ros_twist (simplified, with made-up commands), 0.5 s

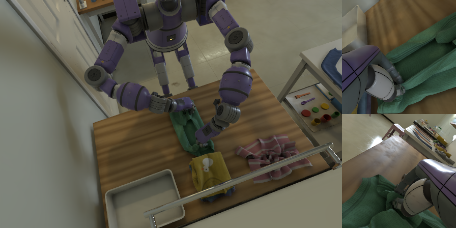R 453 -40 31, -3 17 -98, -13 98 18, 0, tips 17 46 121, 23 59 125, 4 56 124, -13 53 122. L 631 -8 28, -2 11 -99, -15 98 11, 0, tips 15 -44 123, 18 -58 125, 4 -54 123, -13 -52 122. Base. Camera 943 -155 872, -50 3 -86, 25 96 -11

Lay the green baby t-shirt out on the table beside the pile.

right_twist: {linear: {x: 0.001, y: -0.012, z: 0.001}, angular: {x: 0.00, y: -0.02, z: 0.00}}
right_gripper: {position: 0.000}
right_thumb: {thumb_x: -0.006, thumb_y: -0.059, thumb_z: 0.027}
right_index: {index_x: 0.001, index_y: 0.037, index_z: 0.015}
right_middle: {middle_x: -0.001, middle_y: 0.022, middle_z: 0.007}
right_ring: {ring_x: 0.000, ring_y: 0.015, ring_z: 0.000}
left_twist: {linear: {x: 0.002, y: -0.012, z: 0.002}, angular: {x: 0.00, y: 0.00, z: 0.00}}
left_gripper: {position: 0.000}
left_thumb: {thumb_x: -0.008, thumb_y: 0.061, thumb_z: 0.029}
left_index: {index_x: 0.002, index_y: -0.036, index_z: 0.013}
left_middle: {middle_x: -0.001, middle_y: -0.020, middle_z: 0.008}
left_ring: {ring_x: 0.000, ring_y: -0.014, ring_z: -0.001}
cmd_vel: {linear: {x: 0.000, y: 0.000}, angular: {z: 0.000}}
